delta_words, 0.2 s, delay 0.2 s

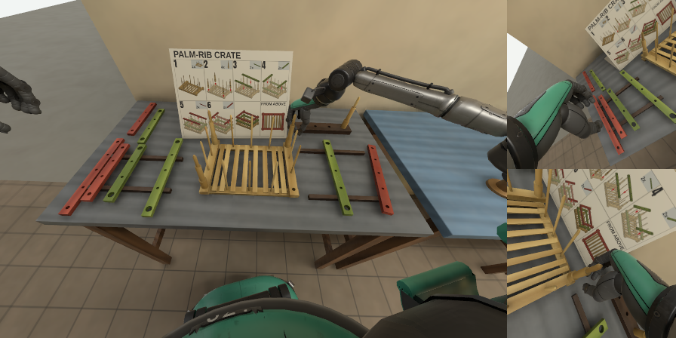R 163 374 477, 7 99 -10, -58 12 81, 13, tips 16 33 124, 24 60 124, 6 61 124, -10 43 56, -22 42 51. L -425 193 265, 0 100 1, -11 1 -99, 39, tips 15 -20 124, 21 -74 125, 4 -74 125, -12 -75 122, -27 -77 109. Base. Head -14 44. Camera 465, 2 78 62, 100 -3 0

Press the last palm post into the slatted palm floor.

R right 74 up 31 away 37 cw 17 open 18t499491500i500509500m500508500r500498507l500497506 L right 0 open 1t500500500i500500500m500500500r500500500l500500500 B500500500
